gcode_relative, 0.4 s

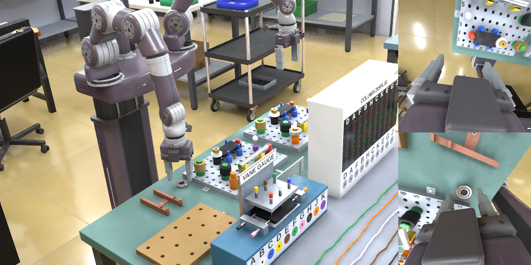R 413 -221 38, -1 -1 -100, -87 -49 1, 56. L 403 423 216, 0 0 -100, 0 -100 0, 94. Base. Camera 1440 -1141 892, -63 63 -46, 74 67 -10

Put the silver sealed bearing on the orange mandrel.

T1 G91 G1 X1.6 Y1.5 Z-18.7
T2 G91 G1 X0.4 Y0.1 Z-0.2
